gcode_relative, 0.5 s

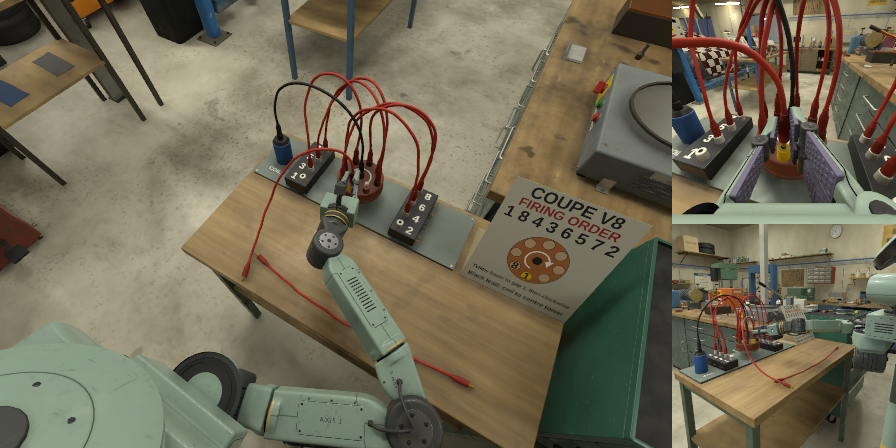R 799 45 161, 94 27 -21, 28 -96 0, 14. Base. Camera 320 -214 851, 42 27 -86, 53 -85 -1

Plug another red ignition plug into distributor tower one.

G91 G1 X0.1 Y0.6 Z-17.3 A0.0 B0.0 C0.0 S0.1
